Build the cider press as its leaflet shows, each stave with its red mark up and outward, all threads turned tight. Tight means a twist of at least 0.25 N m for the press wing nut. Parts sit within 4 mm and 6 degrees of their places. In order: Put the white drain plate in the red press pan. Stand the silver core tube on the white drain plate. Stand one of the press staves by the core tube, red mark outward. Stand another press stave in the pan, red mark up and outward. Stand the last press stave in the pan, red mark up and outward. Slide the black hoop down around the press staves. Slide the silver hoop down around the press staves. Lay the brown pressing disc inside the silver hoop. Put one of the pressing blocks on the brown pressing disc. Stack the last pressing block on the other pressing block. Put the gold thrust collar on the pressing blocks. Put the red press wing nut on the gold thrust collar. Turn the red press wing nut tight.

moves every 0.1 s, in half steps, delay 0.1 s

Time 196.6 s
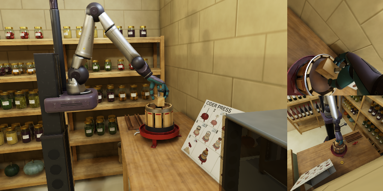C511 R520561548504598482598500519053t515513625i524580625m506581625r490541562l478539556e436441541

R498484498l501499503
R498468498r500500502
R498456498r500500502l501500502
R511454478502512500500t500503500i500498500m500498500l500501500
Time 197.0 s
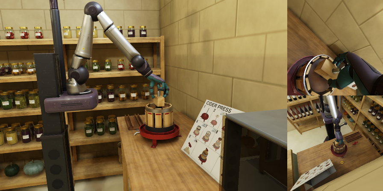C511 R520555547504598482598499519053t515513625i524580625m506581625r490541565l479539560e433440537

R532456445504532500500t501508499i499496499m500496499r500500499l500501499
R554472420506552500500t500503500i500499500m500498500r500500501l501500500
R567496412508564500500t500499500m500501500l500500501
R574522420508568500500
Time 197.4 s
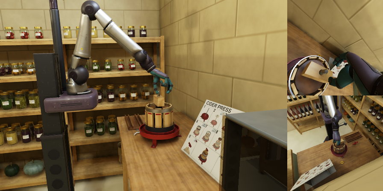C511 R527551536500599485600499493047t515517624i524579625m506578625r490541566l479539559e435441534

R576538432508570498500m500501500
R575550450506572496500
R575560468506572496500t500499500
R574570488504572494500
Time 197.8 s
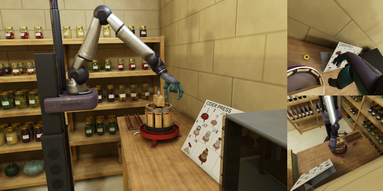C511 R541559527495600492588500452050t515515624i524579625m506579625r490541566l478539560e452448537

R576580504504572494500
R575590522504570494500
R575600540504570492500e611616551
R570608554504566492500
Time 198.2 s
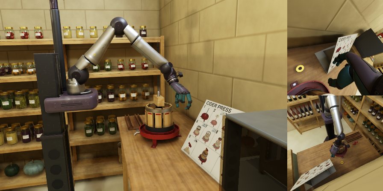C511 R556577531496600498556500417050t515514624i524579625m506579625r490541566l478539560e471465545

R564614562502560492500
R554618562502552494500
R544624561502544494500
R535626551502536496500
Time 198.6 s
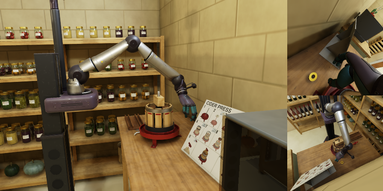C511 R565595541498600500530500405050t515514624i524579625m506579625r490541566l478539560e486489554

R523624539500524496500
R513606522500514498500
R504578510e514580504
R500546500
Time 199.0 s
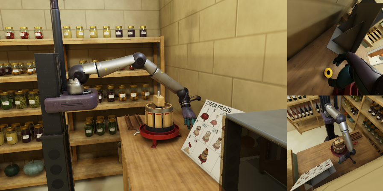C511 R569615546499600500519500402050t515514624i524579625m506579625r490541566l478539560e491510558

R498520498
hold
hold
hold
hold
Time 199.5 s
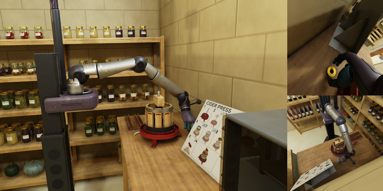C511 R569618546500600500519500402050t515514624i524579625m506579625r490541566l478539560e491512558

hold
R500498496
hold
hold
R498498498
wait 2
R496508498t500505500i500495500m500495500
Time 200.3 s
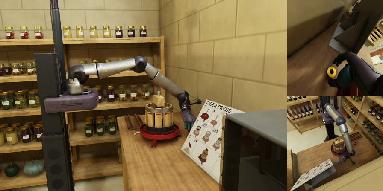C511 R569617546500600500519500402050t515514624i524579625m506579625r490541566l478539560e491513558

R496518498
R496524498t500505500i500495500m500495500
R498520498t500503500i500498500m500499500l501500499
R498512498t501507499i499496499m500497499r500500498l501500498
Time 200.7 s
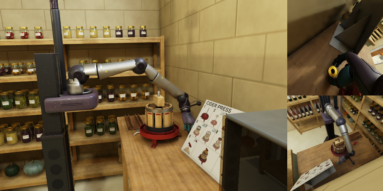C511 R569621546500600500519500402039t515520624i524574625m506574625r490541566l479539560e492515558

Rt500504500i500495500m500495500r500499500l501500500
Rt500504500
Rt500498500i500501500m500496500r500500501l500500501
Rt500501500i500499500m500499500
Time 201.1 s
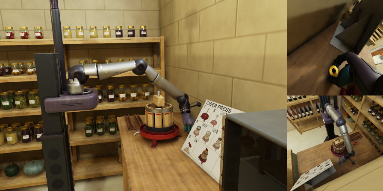C511 R569622546500600500519500402033t515522624i524571626m506570625r490540566l479539560e492516558

Rt500506499i499497499m500498499r500501499l500500499
Rt501511498i499495499m500497499r500500497l500500497
R498496500t500506499i500497499m500499499
R498476498t500506499m500498500r500500497l501500497
R496448498t500506499m500497499r500500497
